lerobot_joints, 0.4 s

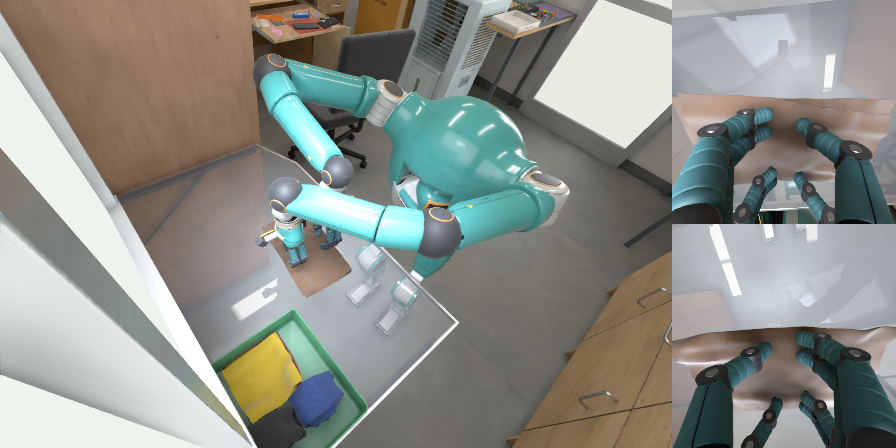R joints 125 63 -93 125 94 -74 10, 416 -108 858, 7 0 -100, 21 98 1, 25, tips 0 -22 145, 12 20 146, -12 21 146. L joints 126 16 -88 58 -73 85 -35, 513 -123 858, -8 1 -100, -22 -98 1, 25, tips 0 22 145, 12 -20 146, -12 -21 146. Torso joints 381. Base. Camera 814 227 1574, -50 -38 -78, -71 69 12
{"right_j1.pos": 124.9, "right_j2.pos": 63.0, "right_j3.pos": -92.9, "right_j4.pos": 125.4, "right_j5.pos": 94.4, "right_j6.pos": -73.8, "right_j7.pos": 9.9, "right_grip.pos": 20, "right_thumb_x.pos": 0.0, "right_thumb_y.pos": -21.5, "right_thumb_z.pos": 145.1, "right_index_x.pos": 11.5, "right_index_y.pos": 20.1, "right_index_z.pos": 146.0, "right_middle_x.pos": -11.5, "right_middle_y.pos": 20.7, "right_middle_z.pos": 146.2, "left_j1.pos": 126.0, "left_j2.pos": 15.5, "left_j3.pos": -87.6, "left_j4.pos": 58.2, "left_j5.pos": -72.6, "left_j6.pos": 84.8, "left_j7.pos": -34.8, "left_grip.pos": 20, "left_thumb_x.pos": 0.0, "left_thumb_y.pos": 21.6, "left_thumb_z.pos": 145.3, "left_index_x.pos": 11.5, "left_index_y.pos": -19.6, "left_index_z.pos": 145.7, "left_middle_x.pos": -11.5, "left_middle_y.pos": -21.1, "left_middle_z.pos": 146.3, "t1.pos": 380.5, "forward.pos": 0.0, "left.pos": 0.0, "turn_left.pos": 0.0}

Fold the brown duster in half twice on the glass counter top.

{"right_j1.pos": 124.8, "right_j2.pos": 62.8, "right_j3.pos": -93.2, "right_j4.pos": 125.4, "right_j5.pos": 94.1, "right_j6.pos": -74.0, "right_j7.pos": 10.1, "right_grip.pos": 14, "right_thumb_x.pos": 0.0, "right_thumb_y.pos": -17.5, "right_thumb_z.pos": 145.1, "right_index_x.pos": 11.5, "right_index_y.pos": 16.2, "right_index_z.pos": 146.1, "right_middle_x.pos": -11.5, "right_middle_y.pos": 16.7, "right_middle_z.pos": 146.2, "left_j1.pos": 125.8, "left_j2.pos": 15.4, "left_j3.pos": -87.7, "left_j4.pos": 58.2, "left_j5.pos": -72.7, "left_j6.pos": 84.6, "left_j7.pos": -34.9, "left_grip.pos": 14, "left_thumb_x.pos": 0.0, "left_thumb_y.pos": 16.6, "left_thumb_z.pos": 145.3, "left_index_x.pos": 11.5, "left_index_y.pos": -16.6, "left_index_z.pos": 146.8, "left_middle_x.pos": -11.5, "left_middle_y.pos": -17.1, "left_middle_z.pos": 146.3, "t1.pos": 380.1, "forward.pos": 0.0, "left.pos": 0.0, "turn_left.pos": 0.0}
